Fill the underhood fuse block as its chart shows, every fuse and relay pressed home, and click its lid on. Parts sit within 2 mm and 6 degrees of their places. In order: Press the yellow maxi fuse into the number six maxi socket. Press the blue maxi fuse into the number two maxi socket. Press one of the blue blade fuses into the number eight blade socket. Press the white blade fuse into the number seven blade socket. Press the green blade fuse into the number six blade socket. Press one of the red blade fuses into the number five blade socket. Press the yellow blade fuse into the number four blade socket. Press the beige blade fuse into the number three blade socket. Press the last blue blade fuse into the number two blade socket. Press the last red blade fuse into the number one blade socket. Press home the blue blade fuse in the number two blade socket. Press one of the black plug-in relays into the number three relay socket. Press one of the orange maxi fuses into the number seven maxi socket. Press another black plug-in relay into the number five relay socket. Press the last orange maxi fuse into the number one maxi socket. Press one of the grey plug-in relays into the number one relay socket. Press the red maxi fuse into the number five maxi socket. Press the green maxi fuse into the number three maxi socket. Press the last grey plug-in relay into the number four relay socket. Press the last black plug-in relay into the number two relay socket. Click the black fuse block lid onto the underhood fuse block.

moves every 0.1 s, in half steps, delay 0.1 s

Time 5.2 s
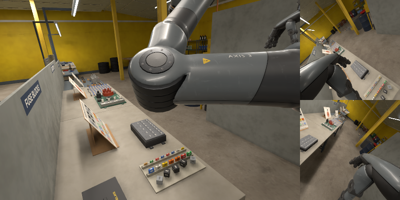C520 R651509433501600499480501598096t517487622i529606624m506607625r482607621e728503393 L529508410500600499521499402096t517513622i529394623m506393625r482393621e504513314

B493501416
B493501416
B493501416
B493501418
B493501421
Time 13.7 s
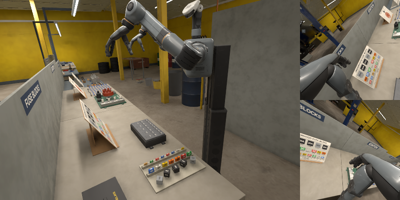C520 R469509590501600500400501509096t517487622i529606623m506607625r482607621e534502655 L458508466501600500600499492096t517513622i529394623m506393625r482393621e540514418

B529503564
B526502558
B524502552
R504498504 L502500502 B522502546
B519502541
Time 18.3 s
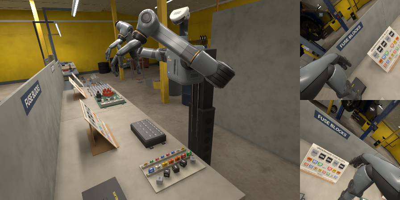C520 R435519539501600501404501471096t517487622i529606623m506607625r482607621e471512623 L475528419500600500598500518078t517501624i528407625m506406625r487460567e569534406

L529580493500528500500t500488500i499511500m500512500
L533584492498528500500t500489500i499511500m500512500
L533584492498530500500t500490500i499512500m500512500
L533584492500530500500t500491500i499512500m500512500
L533584492500530500500t500491500i499506500m500507500
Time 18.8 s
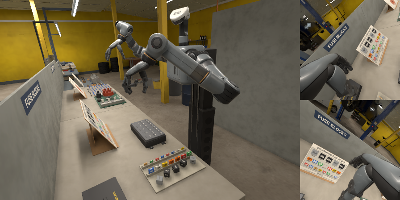C520 R435519539501600501404501471096t517487622i529606623m506607625r482607621e471512623 L483549417499600500600501492044t517486624i526425625m506425625r487460567e580553413

L533584490500528500500t500490500i499506500m500505500
L533586490500528500500t500497499i500504499m500503499r500500499
L533586492500530500500t501482495i499513497m500511496r500500498
L531584492500530502500t500497500i500501500m500502500r500500499
L531584492500530500500t501487497i500505499m500504499r500500499
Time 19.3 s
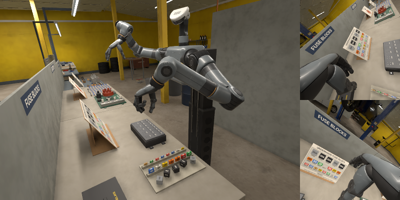C520 R435519539501600501404501471096t517487622i529606623m506607625r482607621e471512623 L492573414498600501594502465020t517473623i525437624m506435623r487460566e591565423

L531586492500530500500t503476491i499511496m500511496r500500498
L531586490500530500500t500500501i500499500m500500501r500500501
L529586491500530500500t499511503i501493502m500494502
L527586493500530500500
L525586493500528502500
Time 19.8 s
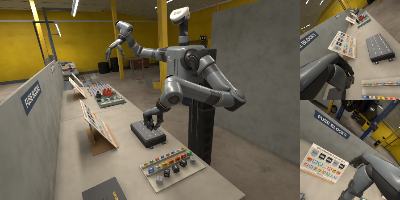C520 R435519539501600501404501471096t517487622i529606623m506607625r482607621e471512623 L501596412498600502580503440006t518463622i525440623m506440623r487460566e598569429

L525588493500528500500
L521588494502528500500
L517584494500528500500
L514574496500526500500
L510564497500522500500
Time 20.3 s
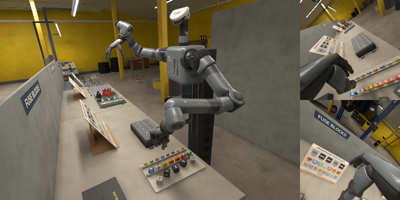C520 R435519539501600501404501471096t517487622i529606623m506607625r482607621e471512623 L507620411497600504561505421020t517471623i525435625m506435624r487460567e597571431

L508554497500518500500
L506546497500514500500
L504538500500508500500
L502530500498506502500
L500516500
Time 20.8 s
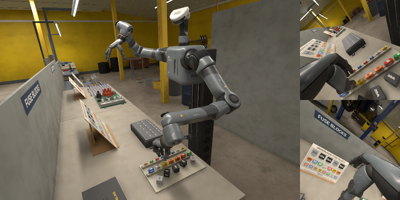C520 R435519539501600501404501471096t517487622i529606623m506607625r482607621e471512623 L509634410498600505548505413020t517471623i525435625m506435624r487460567e592573430

hold
L500500500
hold
L502502500
L510510503
L517518504
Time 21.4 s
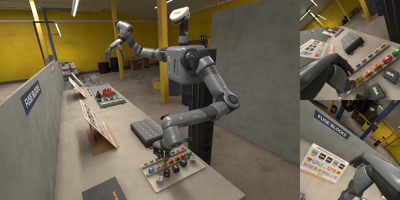C520 R435519539501600501404501471096t517487622i529606623m506607625r482607621e471512623 L509637410497600504547505412020t517471623i525435625m506435624r487460567e591574431

L512524503
L506526501500498498500
L502524500
L500518500500500500500
L500510500
